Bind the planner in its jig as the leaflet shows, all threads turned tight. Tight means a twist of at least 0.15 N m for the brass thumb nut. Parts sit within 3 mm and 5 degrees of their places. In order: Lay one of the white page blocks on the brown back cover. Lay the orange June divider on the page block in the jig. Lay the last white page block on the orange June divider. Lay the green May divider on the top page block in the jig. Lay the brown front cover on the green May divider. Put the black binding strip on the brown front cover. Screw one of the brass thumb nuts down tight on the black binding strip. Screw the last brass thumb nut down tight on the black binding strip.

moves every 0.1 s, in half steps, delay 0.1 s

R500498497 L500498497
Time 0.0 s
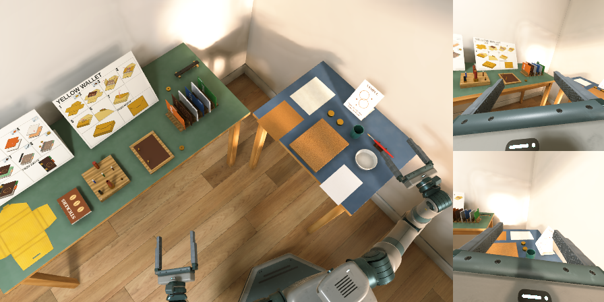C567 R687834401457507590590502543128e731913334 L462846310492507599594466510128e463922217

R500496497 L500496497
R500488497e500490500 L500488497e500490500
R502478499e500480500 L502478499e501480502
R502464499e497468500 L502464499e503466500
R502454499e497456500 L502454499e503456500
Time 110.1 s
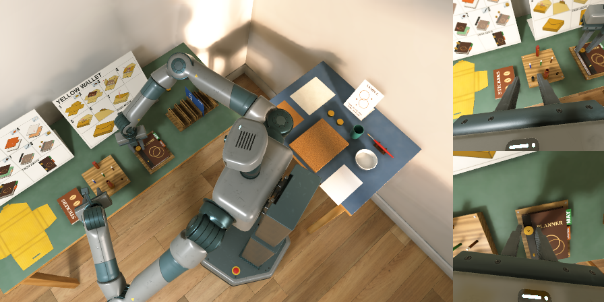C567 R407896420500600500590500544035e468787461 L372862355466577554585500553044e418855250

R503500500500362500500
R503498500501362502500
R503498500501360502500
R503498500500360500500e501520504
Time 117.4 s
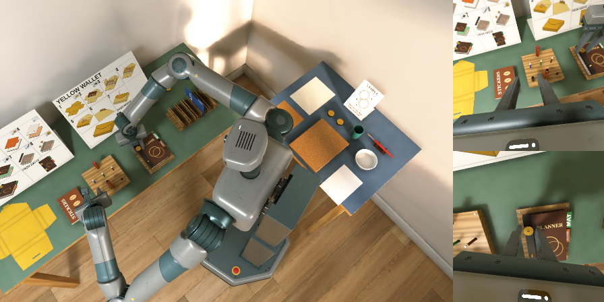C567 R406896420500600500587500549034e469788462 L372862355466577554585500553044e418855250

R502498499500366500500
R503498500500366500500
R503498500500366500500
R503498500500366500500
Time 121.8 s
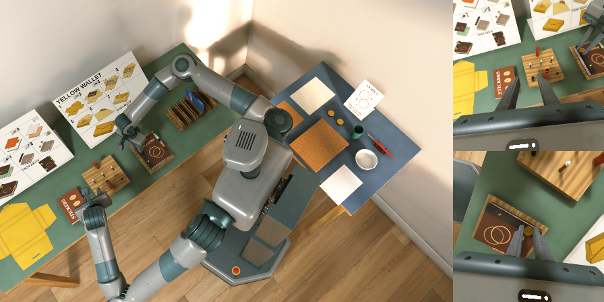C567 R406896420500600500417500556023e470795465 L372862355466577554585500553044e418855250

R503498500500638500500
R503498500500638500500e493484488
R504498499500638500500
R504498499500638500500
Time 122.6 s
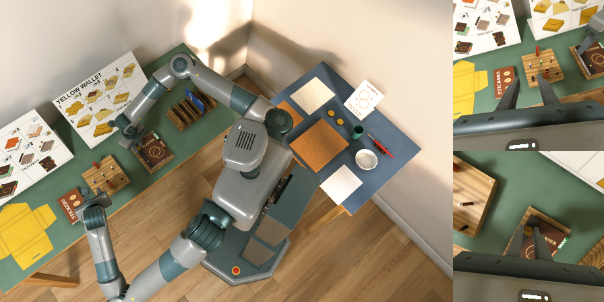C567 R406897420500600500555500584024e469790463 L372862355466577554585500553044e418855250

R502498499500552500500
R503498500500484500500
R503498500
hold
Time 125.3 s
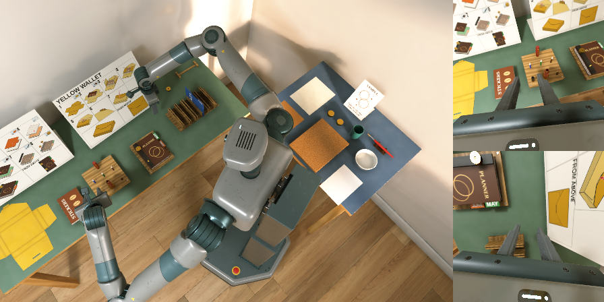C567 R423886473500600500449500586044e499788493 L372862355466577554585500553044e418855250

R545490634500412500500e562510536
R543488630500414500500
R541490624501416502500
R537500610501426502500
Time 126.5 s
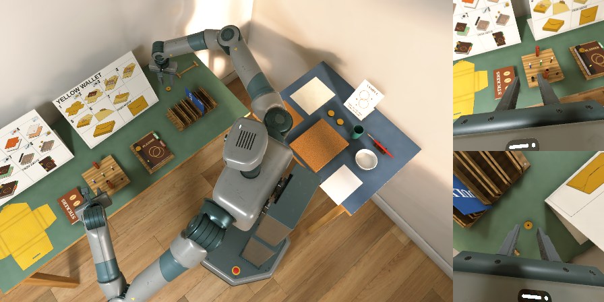C567 R436894511500600500401500515044e516798503 L372862355466577554585500553044e418855250

hold
hold
hold
R500498497
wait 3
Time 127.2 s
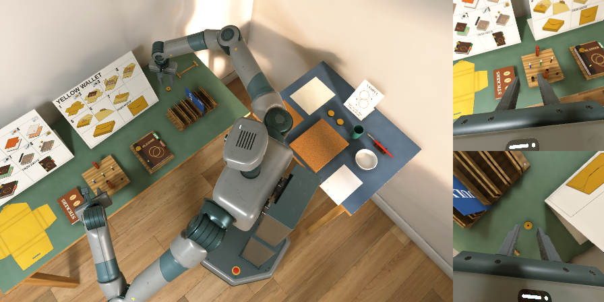C567 R436894511500600500401500516044e516798503 L372862355466577554585500553044e418855250

hold
R504514499
R504530499
R504542499
R503544500
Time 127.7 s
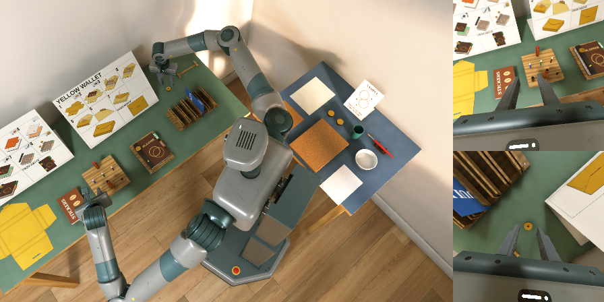C567 R436897510500600500401500516044e516799503 L372862355466577554585500553044e418855250

R503540500
R503534500
R503522500
hold
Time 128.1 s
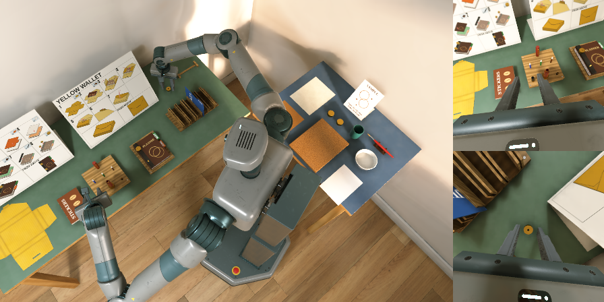C567 R436904511500600500401500516044e514803502 L372862355466577554585500553044e418855250

hold
hold
R502498499500500500460
R502498499500500500460
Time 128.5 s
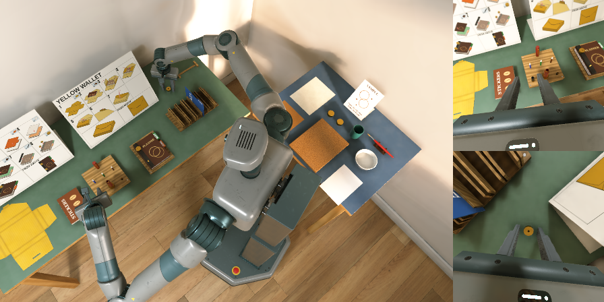C567 R436906511500600500401500516044e514804502 L372862355466577554585500553044e418855250

R502498499500500500476
hold
R502494499
R502472496
R500448487498496501500e500468503
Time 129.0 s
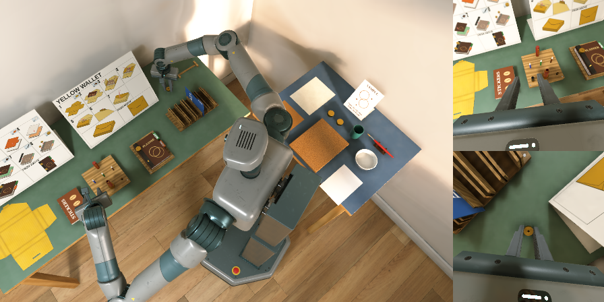C567 R436905511500600500401500516023e514804502 L372862355466577554585500553044e418855250

R496434458498486501500
R491434424500474500500
R488440397500466500500
R484446385500460500500
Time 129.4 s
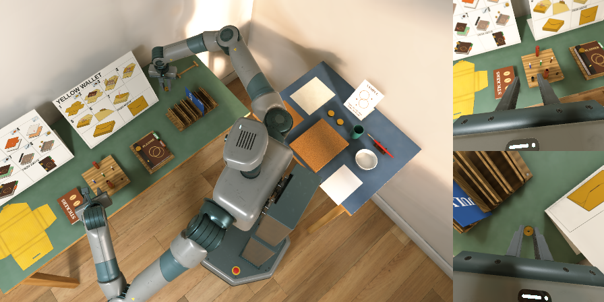C567 R435897505499600500400499509023e515798502 L372862355466577554585500553044e418855250

R486452381499458498500
R485456379499458498500
R483458378499458498500e456472475
R483462378500458500500e451474471
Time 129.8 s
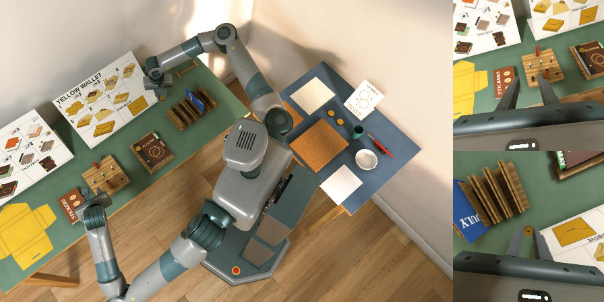C567 R431887483500600500402500482023e511792500 L372862355466577554585500553044e418855250

R484470375500458500500e445478466
R484476375498456501500e444486465
R483484373497456500500e441494461
R483490373497456500500e434498455
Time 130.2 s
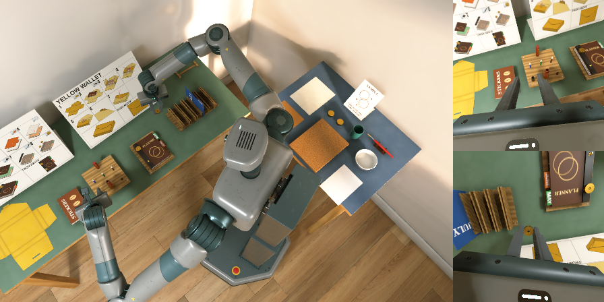C567 R428882461500600500409500458023e503788495 L372862355466577554585500553044e418855250

R484498372500456500500e429502448
R483504373500456500500e429506445
R484512372500456500500e429510441
R484516375498458501500
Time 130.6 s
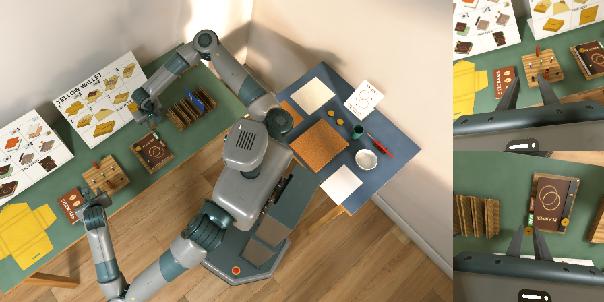C567 R425882439500600500424500435023e492787487 L372862355466577554585500553044e418855250

R484520375498458501500
R485522376498456501500
R485524379500458500500
R486526388500462500500
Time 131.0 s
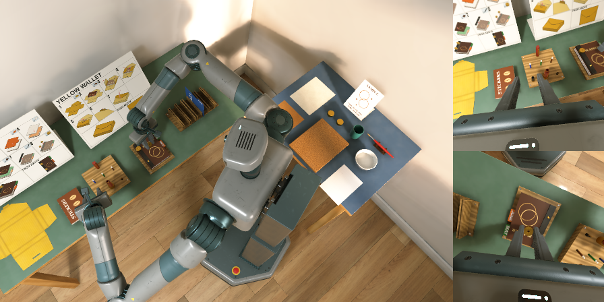C567 R421886418500600500443500418023e480790476 L372862355466577554585500553044e418855250

R490532420498472501500
R495538454498484501500
R500530483498492501500
hold
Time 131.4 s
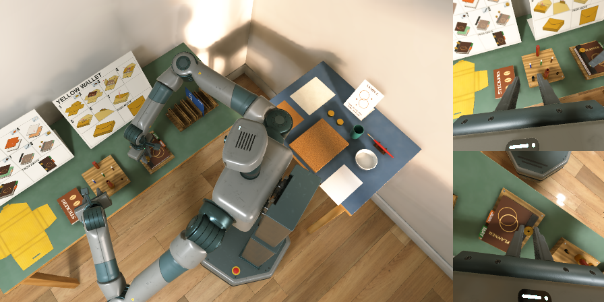C567 R419892405500600500456500410023e471795466 L372862354466577554585500553044e418855250

hold
hold
hold
R503500500
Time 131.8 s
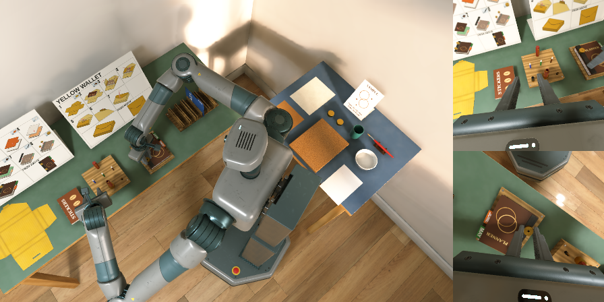C567 R419893405500600500457500410023e471796466 L372862355466577554585500553044e418855250

R504504502
R504508502e495502494
R504508502
R503506500501500502500
R503506500
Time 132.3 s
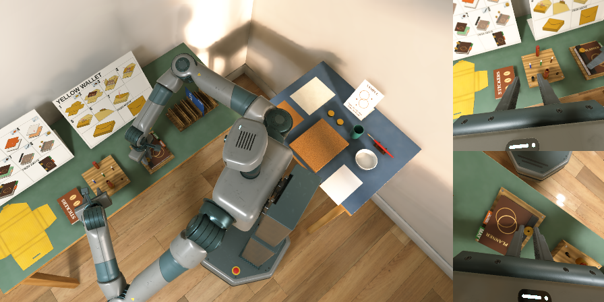C567 R419894405500600500457500410023e470796466 L372862355466577554585500553044e418855250

R503508500
R503508500
R502510499
hold
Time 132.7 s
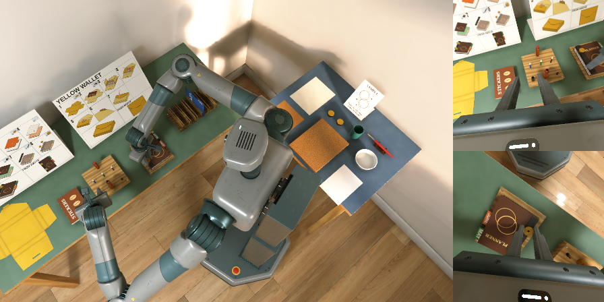C567 R419896405500600500457500410023e470797465 L372862355466577554585500553044e418855250

hold
R503502500500542500500
R503502500500586500500
R503502500500618500500
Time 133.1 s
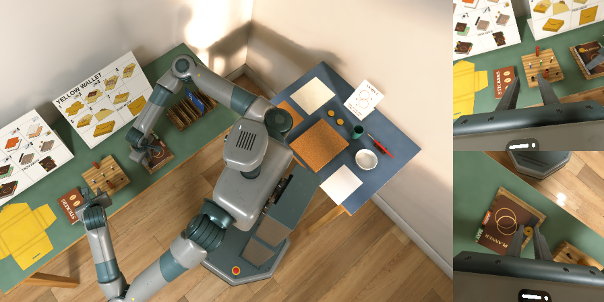C567 R419896405500600500453500412023e470797465 L372862355466577554585500553044e418855250

R503502500498628501500
R503502500498630501500e498502497
R503502500498630501500
R502502499500630500500
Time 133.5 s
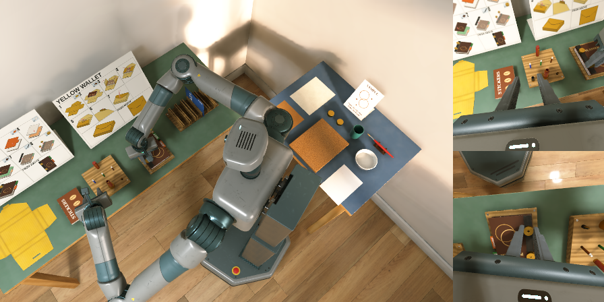C567 R419896405500600500411500455023e470797465 L372862355466577554585500553044e418855250

R502502499500630500500
R502502499498632501500e498502497
R502502499498632501500
R502502499498630501500
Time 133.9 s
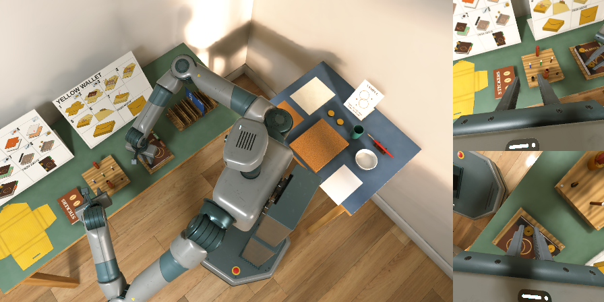C567 R419896405500600500404500529023e470797465 L372862355466577554585500553044e418855250

R502502499500630500500
R502502499501630502500
R502502499501630502500e498500497
R502502499500630503500 Le498502504
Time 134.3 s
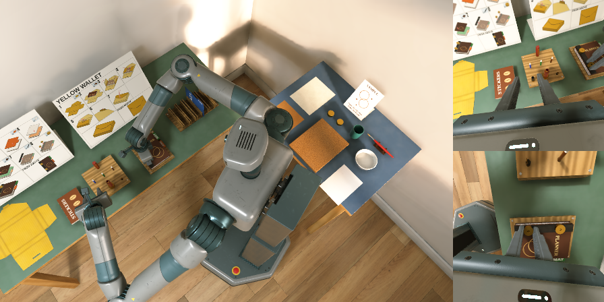C567 R419896405500600500460500592023e470797465 L372862355466577554585500553044e418855250

R503502500498630501500e498498497
R503502500498632501500
R503502500500632500500
R502502499500630500500
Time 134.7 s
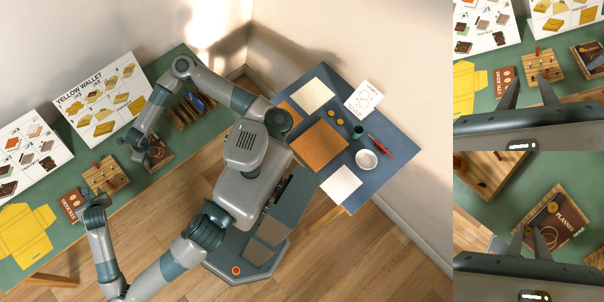C567 R419896405500600500525500597023e470796465 L372862355466577554585500553044e419855250

R502502499500630500500e498498494
R502502499500630500500 Le495504504
R503502500500630500500
R503502500501630502500
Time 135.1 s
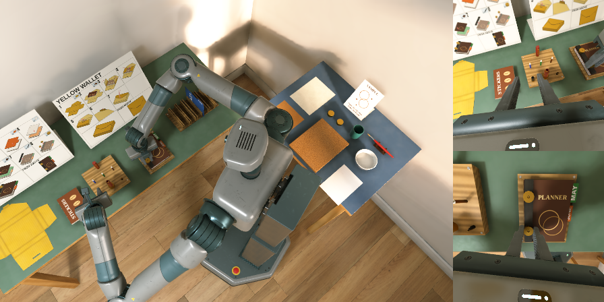C567 R419896405500600500590500544023e470795464 L372862355466577554585500553044e418856250

R503502500501624502500
R503502500500588500500
R503502500498548501511
hold
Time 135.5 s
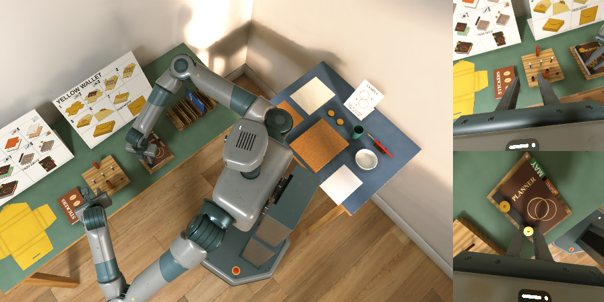C567 R419896405500600501597500476023e469794464 L372862355466577554585500553044e418855250

hold
hold
R502496499500492500500
R502496499500454500500
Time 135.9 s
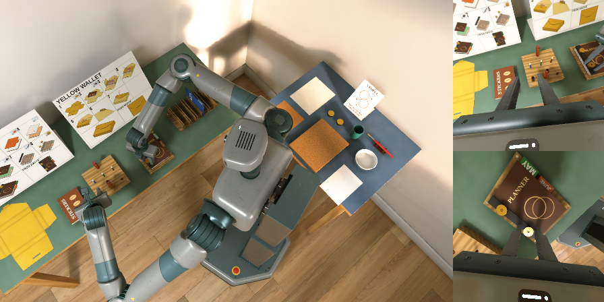C567 R419897405500600500595500469034e470794464 L372862355466577554585500553044e418855250

R503496500500412500500
R503498500500378500500
R503498500500366500500
R503498500500362500500
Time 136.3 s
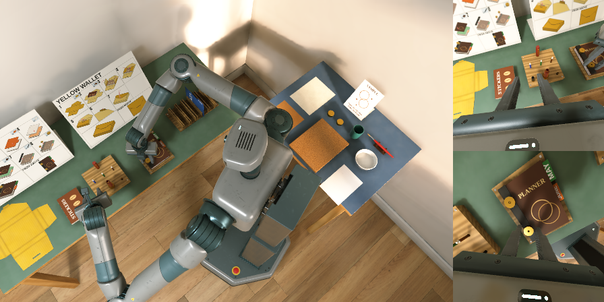C567 R419897405500600500600500499034e470795464 L372862355466577554585500553044e418855250

R503498500500362500500
R503498500500360500500e500504500
R503498500501360502500
R503498500501360502500
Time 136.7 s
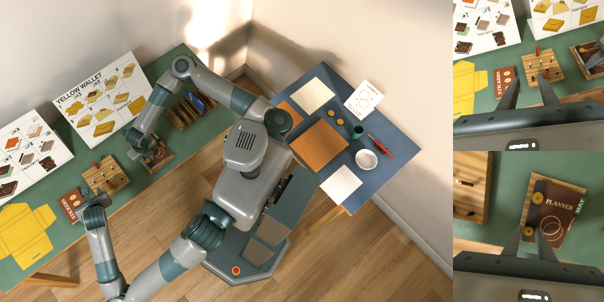C567 R419897405500600500562500579034e470796465 L372862355466577554585500553044e418855250

R503498500500362500500
R503500500500362500500e498502497
R503500500500362500500
R503498500500360500500
